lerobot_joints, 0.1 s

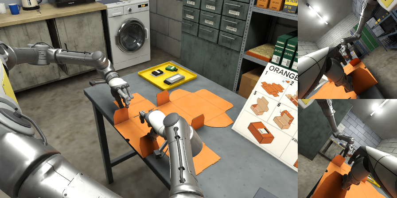R joints 38 60 -47 117 128 -37 -64, 504 -79 78, 0 62 -78, 0 78 62, 22, tips 16 25 122, 17 80 123, 7 47 80, -11 43 71. L joints 37 60 -45 116 131 -39 -67, 504 84 78, 0 -62 -78, 0 78 -62, 25, tips 15 -23 123, 17 -81 123, 7 -47 80, -11 -44 71. Torso joints 671. Base. Camera 155 -675 667, 44 71 -55, 84 -54 -3
{"right_j1.pos": 38.1, "right_j2.pos": 59.5, "right_j3.pos": -46.7, "right_j4.pos": 117.1, "right_j5.pos": 128.4, "right_j6.pos": -36.9, "right_j7.pos": -64.0, "right_grip.pos": 21, "right_thumb_x.pos": 15.6, "right_thumb_y.pos": 25.4, "right_thumb_z.pos": 121.9, "right_index_x.pos": 16.7, "right_index_y.pos": 80.3, "right_index_z.pos": 123.4, "right_middle_x.pos": 6.8, "right_middle_y.pos": 47.3, "right_middle_z.pos": 80.1, "right_ring_x.pos": -10.7, "right_ring_y.pos": 43.4, "right_ring_z.pos": 71.1, "left_j1.pos": 37.0, "left_j2.pos": 60.3, "left_j3.pos": -45.2, "left_j4.pos": 116.2, "left_j5.pos": 130.8, "left_j6.pos": -38.9, "left_j7.pos": -66.6, "left_grip.pos": 24, "left_thumb_x.pos": 15.0, "left_thumb_y.pos": -22.6, "left_thumb_z.pos": 122.7, "left_index_x.pos": 16.8, "left_index_y.pos": -80.7, "left_index_z.pos": 123.3, "left_middle_x.pos": 6.8, "left_middle_y.pos": -47.0, "left_middle_z.pos": 80.3, "left_ring_x.pos": -10.6, "left_ring_y.pos": -43.6, "left_ring_z.pos": 71.2, "t1.pos": 670.9, "forward.pos": 0.0, "left.pos": 0.0, "turn_left.pos": 0.0}

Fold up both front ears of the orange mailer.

{"right_j1.pos": 37.8, "right_j2.pos": 57.5, "right_j3.pos": -47.4, "right_j4.pos": 116.3, "right_j5.pos": 127.4, "right_j6.pos": -36.1, "right_j7.pos": -64.3, "right_grip.pos": 27, "right_thumb_x.pos": 14.9, "right_thumb_y.pos": 20.1, "right_thumb_z.pos": 122.7, "right_index_x.pos": 16.1, "right_index_y.pos": 80.6, "right_index_z.pos": 123.9, "right_middle_x.pos": 6.8, "right_middle_y.pos": 47.4, "right_middle_z.pos": 80.1, "right_ring_x.pos": -10.7, "right_ring_y.pos": 43.4, "right_ring_z.pos": 71.1, "left_j1.pos": 36.5, "left_j2.pos": 58.2, "left_j3.pos": -45.6, "left_j4.pos": 115.4, "left_j5.pos": 130.2, "left_j6.pos": -38.2, "left_j7.pos": -67.1, "left_grip.pos": 30, "left_thumb_x.pos": 14.6, "left_thumb_y.pos": -17.2, "left_thumb_z.pos": 123.4, "left_index_x.pos": 16.1, "left_index_y.pos": -80.6, "left_index_z.pos": 123.9, "left_middle_x.pos": 6.8, "left_middle_y.pos": -47.0, "left_middle_z.pos": 80.4, "left_ring_x.pos": -10.6, "left_ring_y.pos": -43.6, "left_ring_z.pos": 70.6, "t1.pos": 671.0, "forward.pos": 0.0, "left.pos": 0.2, "turn_left.pos": 0.0}
